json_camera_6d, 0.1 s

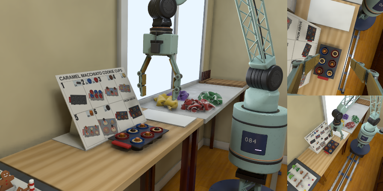R 61 -6 1016, -3 98 21, 90 12 -42, 127. Base. Camera 397, 2 -98 -21
{"arm": {"position": [0.061, -0.006, 1.016], "rotation": [0.436, -0.179, 0.882, 0.900, 0.117, -0.421], "gripper": 0.127}, "base": [0.000, 0.000, 0.000]}

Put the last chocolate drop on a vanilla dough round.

{"arm": {"position": [0.061, -0.010, 1.014], "rotation": [0.436, -0.182, 0.881, 0.900, 0.111, -0.422], "gripper": 0.159}, "base": [0.000, 0.000, 0.000]}
